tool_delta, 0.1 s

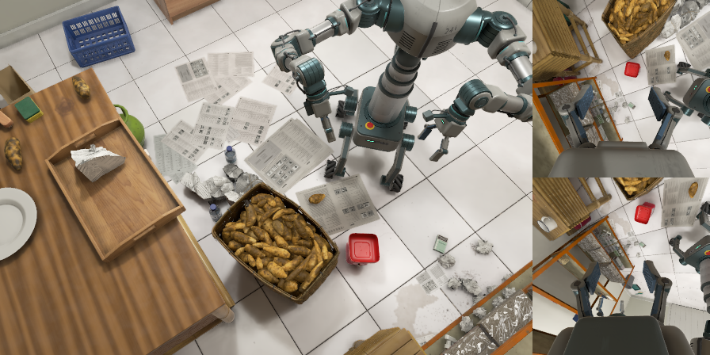R 192 1047 640, 34 85 -39, -7 44 89, 70. L 508 1071 591, -34 89 -30, -12 28 95, 88. Base. Camera 2075, -1 91 42, 100 1 0

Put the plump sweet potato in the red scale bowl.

R499500500 L500500500500500500500 B528545489
